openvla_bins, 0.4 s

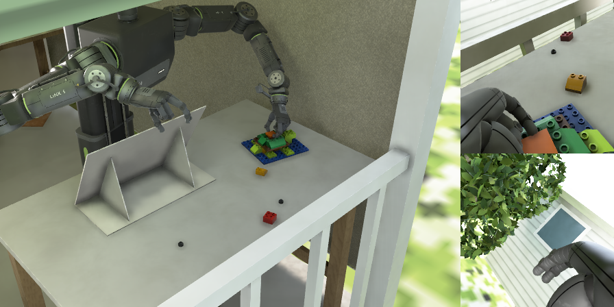R -136 -74 1329, 48 80 36, 83 -29 -47, 69, tips 13 -1 104, 20 80 105, 5 80 105, -8 34 55, -18 33 50. L 146 -66 1971, -38 87 33, -47 -49 74, 17, tips 14 -19 91, 15 -58 92, 5 -38 53, -8 -36 47, -18 -35 43. Base. Camera 1077, 0 -84 -55

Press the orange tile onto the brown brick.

128 128 128 128 128 128 218 128 128 128 128 128 128 128 128 128 128 128 128 128 128 128 127 129 129 128 128 128 4 128 128 128 128 128 128 128 128 128 128 128 128 128 128 128 128 128 128
